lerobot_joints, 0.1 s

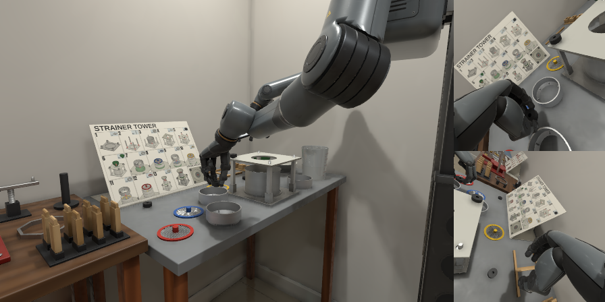R joints 43 56 -62 84 81 -37 -19, 625 -225 186, -1 -2 -100, 67 74 -2, 40, tips 16 18 123, 26 75 124, 6 75 125, -13 40 67. L joints -5 36 -40 105 -1 -49 42, 459 178 101, -1 2 -100, -98 18 1, 22, tips 17 -28 123, 25 -66 124, 6 -67 124, -14 -43 56. Torso joints 855. Base. Camera -35 775 312, 60 -79 -15, -80 -61 0
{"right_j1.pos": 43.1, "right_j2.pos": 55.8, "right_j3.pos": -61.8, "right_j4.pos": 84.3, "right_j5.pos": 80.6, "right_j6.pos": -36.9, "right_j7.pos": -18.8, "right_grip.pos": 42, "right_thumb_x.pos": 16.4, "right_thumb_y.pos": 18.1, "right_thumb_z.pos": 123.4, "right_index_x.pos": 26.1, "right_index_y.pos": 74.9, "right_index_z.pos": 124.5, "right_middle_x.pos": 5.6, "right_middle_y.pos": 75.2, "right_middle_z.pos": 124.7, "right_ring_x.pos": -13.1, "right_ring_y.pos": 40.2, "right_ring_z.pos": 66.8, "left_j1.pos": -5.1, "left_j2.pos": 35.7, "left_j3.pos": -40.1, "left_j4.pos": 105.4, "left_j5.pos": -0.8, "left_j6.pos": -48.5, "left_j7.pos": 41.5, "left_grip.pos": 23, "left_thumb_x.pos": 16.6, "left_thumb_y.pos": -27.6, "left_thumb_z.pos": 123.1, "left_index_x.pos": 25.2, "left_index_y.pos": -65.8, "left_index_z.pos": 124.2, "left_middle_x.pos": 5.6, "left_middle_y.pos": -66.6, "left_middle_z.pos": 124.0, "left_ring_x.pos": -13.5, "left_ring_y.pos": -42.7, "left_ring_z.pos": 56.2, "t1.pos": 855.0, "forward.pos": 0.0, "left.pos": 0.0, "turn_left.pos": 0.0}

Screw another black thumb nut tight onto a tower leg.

{"right_j1.pos": 43.0, "right_j2.pos": 55.9, "right_j3.pos": -61.8, "right_j4.pos": 84.4, "right_j5.pos": 80.5, "right_j6.pos": -36.8, "right_j7.pos": -18.7, "right_grip.pos": 43, "right_thumb_x.pos": 16.1, "right_thumb_y.pos": 18.3, "right_thumb_z.pos": 123.4, "right_index_x.pos": 26.2, "right_index_y.pos": 74.7, "right_index_z.pos": 124.5, "right_middle_x.pos": 5.6, "right_middle_y.pos": 75.5, "right_middle_z.pos": 124.6, "right_ring_x.pos": -13.2, "right_ring_y.pos": 40.2, "right_ring_z.pos": 66.9, "left_j1.pos": -6.1, "left_j2.pos": 36.1, "left_j3.pos": -43.8, "left_j4.pos": 111.9, "left_j5.pos": -2.3, "left_j6.pos": -52.1, "left_j7.pos": 40.1, "left_grip.pos": 7, "left_thumb_x.pos": 17.8, "left_thumb_y.pos": -38.7, "left_thumb_z.pos": 120.5, "left_index_x.pos": 24.4, "left_index_y.pos": -59.9, "left_index_z.pos": 122.8, "left_middle_x.pos": 5.6, "left_middle_y.pos": -61.7, "left_middle_z.pos": 122.4, "left_ring_x.pos": -13.4, "left_ring_y.pos": -42.8, "left_ring_z.pos": 56.2, "t1.pos": 854.8, "forward.pos": -0.1, "left.pos": 0.0, "turn_left.pos": 0.0}
